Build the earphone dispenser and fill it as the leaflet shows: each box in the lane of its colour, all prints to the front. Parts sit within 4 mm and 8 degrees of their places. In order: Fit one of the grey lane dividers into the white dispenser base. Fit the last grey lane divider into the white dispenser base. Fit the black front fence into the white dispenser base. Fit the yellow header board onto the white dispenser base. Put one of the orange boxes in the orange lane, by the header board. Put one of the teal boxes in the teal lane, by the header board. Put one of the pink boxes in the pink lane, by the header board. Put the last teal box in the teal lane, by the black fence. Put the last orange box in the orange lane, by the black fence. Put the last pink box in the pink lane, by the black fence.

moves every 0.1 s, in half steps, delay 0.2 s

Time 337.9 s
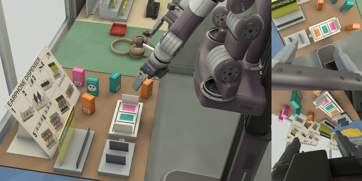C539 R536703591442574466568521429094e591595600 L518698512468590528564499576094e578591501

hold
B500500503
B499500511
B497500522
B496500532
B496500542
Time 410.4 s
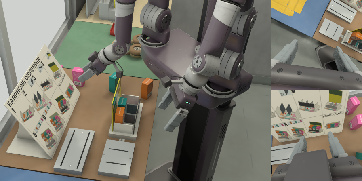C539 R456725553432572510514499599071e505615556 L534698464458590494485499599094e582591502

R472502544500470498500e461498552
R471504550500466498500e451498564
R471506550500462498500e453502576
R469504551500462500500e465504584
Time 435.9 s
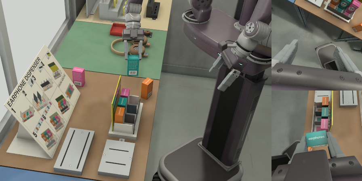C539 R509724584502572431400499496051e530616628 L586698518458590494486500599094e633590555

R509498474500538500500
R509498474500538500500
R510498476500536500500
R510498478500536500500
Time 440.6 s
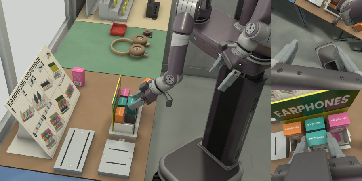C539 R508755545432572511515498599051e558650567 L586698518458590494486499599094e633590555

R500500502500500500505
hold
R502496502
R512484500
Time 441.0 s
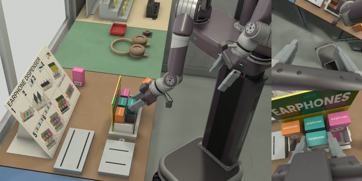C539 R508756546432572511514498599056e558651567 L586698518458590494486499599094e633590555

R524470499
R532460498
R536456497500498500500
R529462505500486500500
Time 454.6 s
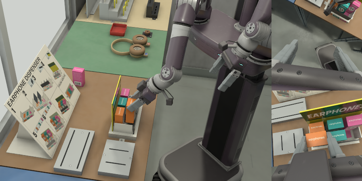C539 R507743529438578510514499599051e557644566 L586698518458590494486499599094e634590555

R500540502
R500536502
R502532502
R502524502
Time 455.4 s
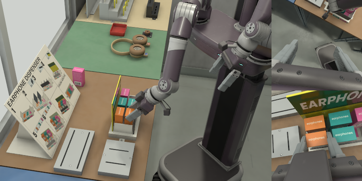C539 R506756529438578510514498599051e556655563 L586698518458590494486499599094e634590555

R501500504500500500505
hold
hold
hold
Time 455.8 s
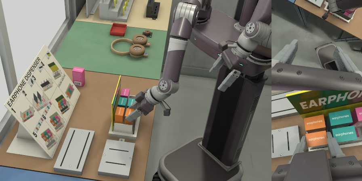C539 R506757529438578510514498599056e556656563 L586698518458590494486499599094e634590555

R506490501
R516476499
R524462497
R530452498
R520446510500494500500
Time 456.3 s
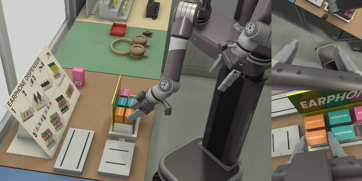C539 R508755529438578510514498599056e557654563 L586698518458590494486499599094e634590555

R496444533500486500500
R470444557500476502500
R451448572500470502500
R442456580500466502500
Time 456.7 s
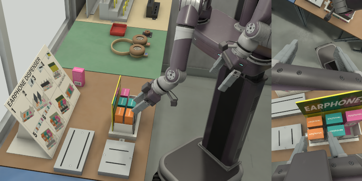C539 R511744531437578506508499600056e559642566 L586698518457590495486499599094e634590555

R440458583500466502500
R442462580500466502500
R440468581501464504500
R440478583499462504500
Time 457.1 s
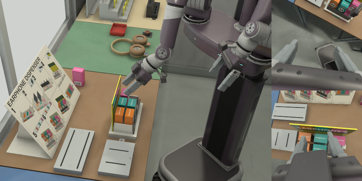C539 R499734547437577490483499599056e551627581 L586698518458590495486499599094e634590555

R441486585498462502500
R441490585500462502500
R440494583501462504500
R439498585499462504500
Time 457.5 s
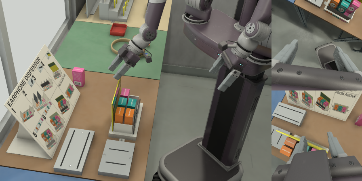C539 R486729565441576472457500590056e542622601 L586698518457590495486499599094e634590555

R441502585498462502500
R443508584500460502500
R445514584500460502500
R446522581498462502500
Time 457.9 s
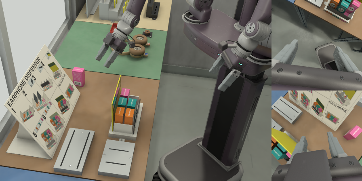C539 R472728583450574455433500575056e530623619 L586698518457590494486499599094e634590555

R448532581498464502500
R448538581500464502500
R450542579500466502500
R451544574498466500500
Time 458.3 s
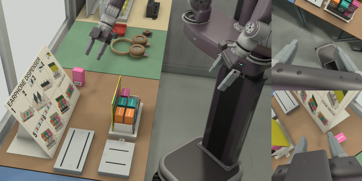C539 R459734600464573442415500553056e515631635 L586698518457590494486499599094e634590555

R454546568498468500500
R464546547500476502500
R482540512500488502500
R494526489
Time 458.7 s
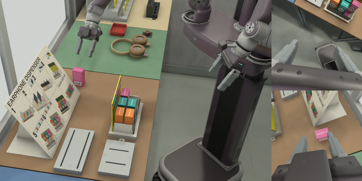C539 R448744617481572433404501529056e505651648 L586698518458590494486499599094e634590555

R500510488
R503500493
hold
hold
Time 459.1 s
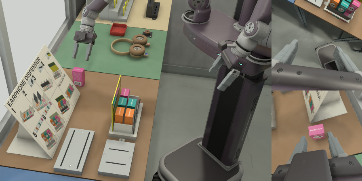C539 R445750618484572432403501524056e503660649 L586698518458590494486499599094e634590555

hold
hold
R504496497
hold
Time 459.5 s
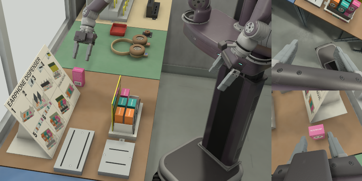C539 R445750618484572432403501524056e503660649 L585698518458590494486500599094e634590555

hold
hold
R500512488500500500516
R497528474
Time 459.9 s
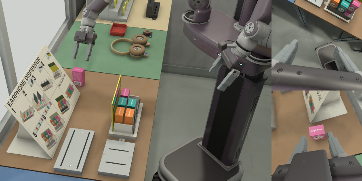C539 R445750617484572432403501524056e503660649 L586698518458590494486500599094e634590555

R496538468500500502500
R494540467
R495534472
R498526480
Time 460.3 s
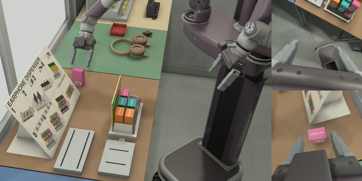C539 R444757612484572432403501523072e503665646 L586698518458590494486500599094e634590555

R500512490
R501502496
hold
hold
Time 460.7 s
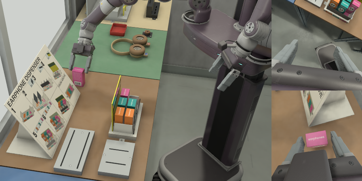C539 R443762609484572433403500524072e502672644 L586698518458590494486500599094e634590555

R502496502500500500497
hold
R502498500500500500497
hold
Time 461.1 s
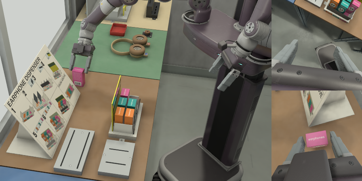C539 R443762609484572433403500524069e502672644 L586698518458590494486500599094e634590555

R502496500500500500497
hold
R504496499500500500497
R504498499
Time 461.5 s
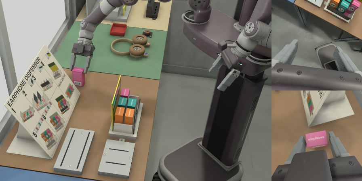C539 R443762608484572433403500524063e502672644 L586698518458590494486500599094e634590555

R502498500500500500497
hold
R502498500500500502497
hold
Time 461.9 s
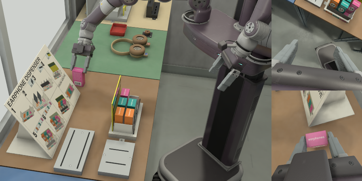C539 R443762608484572433403501524057e502672644 L586698518458590494486500599094e634590555

R504496499500500500497
hold
R502496500500500500497
hold
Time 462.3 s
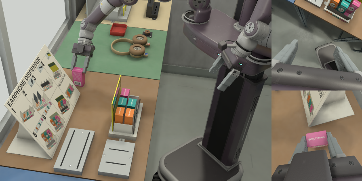C539 R443762608484572433403500524052e502672644 L586698518458590494486500599094e634590555

R502494500
R504478499
R508458499
R522434498500508500500
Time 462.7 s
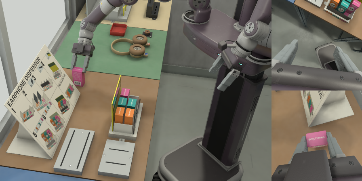C539 R443761608484572433403500524051e502672644 L586698518458590494486500599094e634590555

R542418494500518500500
R558410493500522500500
R564410492500524500500
R566410492500526500500
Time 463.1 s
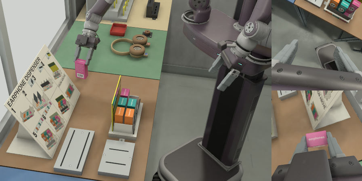C539 R448747608477572434405500533051e504654643 L585698518458590494486500599094e634590555

R568412491500526500500
R569416489500528498500
R572422484498532498500
R574436474498534500500
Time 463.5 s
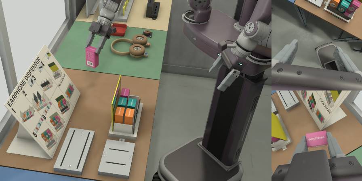C539 R462728607464572441414499551051e516629640 L586698518458590494486500599094e634590555

R573452468500534500500
R570472462500536498500
R566486459500538498500
R563496457500536500500
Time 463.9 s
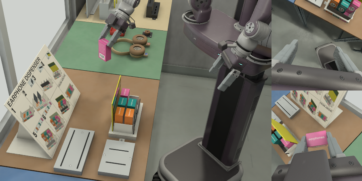C539 R477716601449572452431499572051e535613633 L586698518458590494486500599094e634590555

R563500457498536498500e554494453
R560504454498538498500e534492443
R558510452500538498500e524498432
R553518447500538498500e520508421
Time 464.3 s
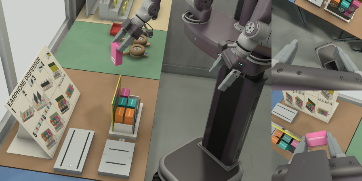C539 R491715592438572468454500589051e550609624 L586698518458590494486500599094e634590555

R550526440500538498500
R544534433500538500500
R542538429500538500500
R541542427498538498500
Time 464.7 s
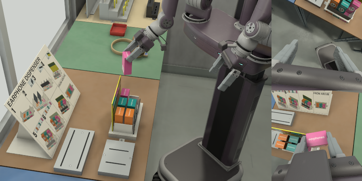C539 R502720580432572487480499598051e555611606 L586698518458590494485500599094e633590554

R540546429498536498500
R531554447500526498500
R520560468500516500500
R508554488498508500500
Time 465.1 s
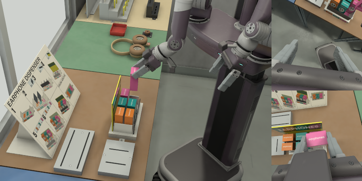C539 R511730564431572507508498600051e559621585 L586698518458590494485500599094e633590554

R502540500
R501520504
R501506504
hold
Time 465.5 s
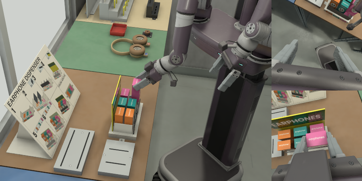C539 R513740561431572510513498599051e560632576 L586698518458590494486499599094e633590554

hold
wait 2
R499498504
R497498507
hold
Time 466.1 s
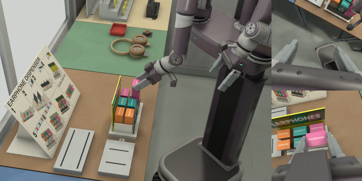C539 R513741561432572510513499599051e560633575 L586698518458590494486499599094e633590554

hold
hold
R494504501
R490514502
R492522501502502500500
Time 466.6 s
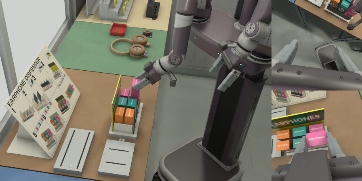C539 R512741562432572510513499599051e559633576 L586698518458590494486499599094e633590554

R496528501
R500536502
R502540502
R502536502
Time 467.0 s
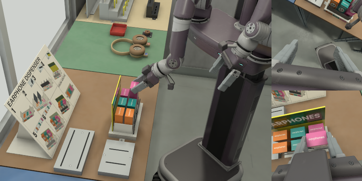C539 R510746561432572511514498599051e557637574 L586698518458590494486499599094e633590554

R500530502498498498500
R500522502
R503514504
R502506502500500500500
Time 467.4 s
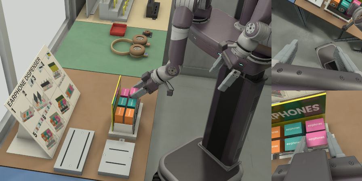C539 R510754561432572511514498599051e556645572 L586698518458590494486499599094e633590554

R500500502
R500500502
hold
R500500502500500500505
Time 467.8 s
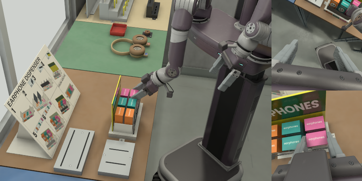C539 R510756561432573511514498599051e556646571 L586698518458590494486499599094e633590554

hold
R502496502
R510486500
R520474498
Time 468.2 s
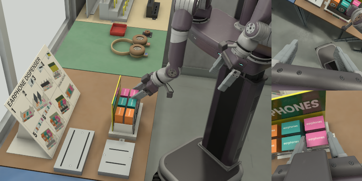C539 R510756561432572511514498599056e556647571 L586698518458590494486499599094e633590554

R528466499
R533460500
R538456507
R542456518
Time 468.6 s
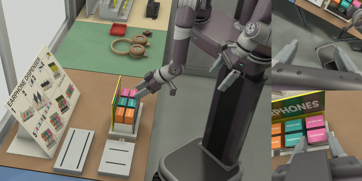C539 R514751561432573510513498599056e560642572 L586698518458590494486499599094e633590554

R544460540
R543466557
R536476550
R523484534
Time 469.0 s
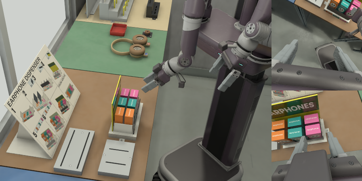C539 R523742565432572510513498599056e566633575 L586698518458590495486499599094e633590554

R510492519
hold
R500500502
hold
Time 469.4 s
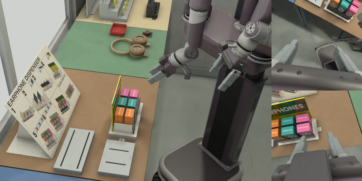C539 R528738572432572510513499599056e570628578 L586698518458590494486499599094e633590554

hold
hold
hold
hold
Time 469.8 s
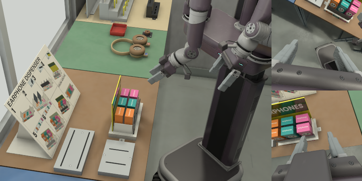C539 R528738572432572511514498599056e570628578 L586698518458590494486499599094e633590554

hold
hold
hold
hold
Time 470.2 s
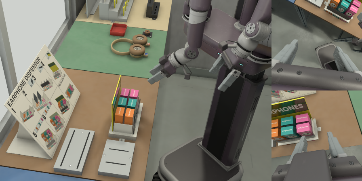C539 R528738572432572511514498599056e570628578 L586698518458590494486499599094e633590554

hold
hold
hold
hold
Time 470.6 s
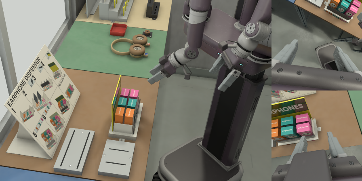C539 R528738572432572511514498599056e570628578 L586698518458590494486499599094e633590554

done
